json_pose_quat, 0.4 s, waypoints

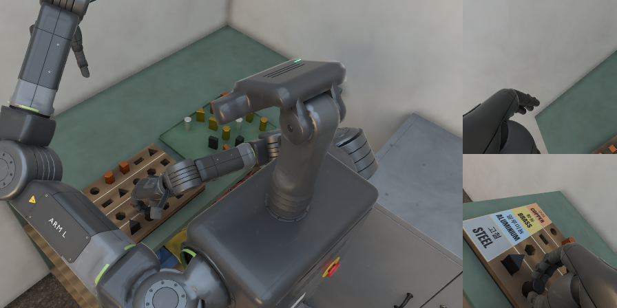R 370 31 56, 0 0 -100, 91 40 0, 16, tips 16 30 124, 24 61 125, 7 62 125, -10 43 56, -22 42 51. L 565 51 454, 0 0 -100, -100 0 0, 96, tips 15 12 123, 21 -106 124, 4 -106 125, -13 -107 122, -28 -104 102. Base. Camera -172 323 992, 44 -49 -75, -69 -72 7
{"right": {"position": [0.370, 0.031, 0.056], "rotation": [0.001, 0.546, 0.838, -0.001], "gripper": 0.016, "thumb": [0.016, 0.030, 0.124], "index": [0.024, 0.061, 0.125], "middle": [0.007, 0.062, 0.125], "ring": [-0.010, 0.043, 0.056], "little": [-0.022, 0.042, 0.051]}, "left": {"position": [0.565, 0.051, 0.454], "rotation": [0.001, 0.707, -0.707, 0.000], "gripper": 0.096, "thumb": [0.015, 0.012, 0.123], "index": [0.021, -0.106, 0.124], "middle": [0.004, -0.106, 0.125], "ring": [-0.013, -0.107, 0.122], "little": [-0.028, -0.104, 0.102]}, "base": [0.000, 0.000, 0.000]}

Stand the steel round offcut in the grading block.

{"right": {"position": [0.370, 0.031, 0.054], "gripper": 0.002, "thumb": [0.016, 0.038, 0.122], "index": [0.023, 0.057, 0.124], "middle": [0.007, 0.059, 0.123], "little": [-0.021, 0.042, 0.051]}}
